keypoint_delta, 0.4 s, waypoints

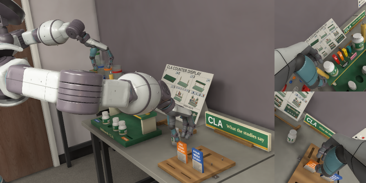R 123 610 1297, 0 100 0, 85 0 52, 22, tips 21 37 153, 33 79 154, 9 79 155. L -240 398 1862, 0 100 0, -96 0 -29, 48, tips 22 -24 153, 34 -92 155, 9 -92 154. Base. Camera 744, -3 29 96, 99 10 0

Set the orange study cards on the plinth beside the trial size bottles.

R500531501496500497504500502t500500500i500499500m500500499 L500500500495500498504500501t500500500i499500500m500499500 B500500500
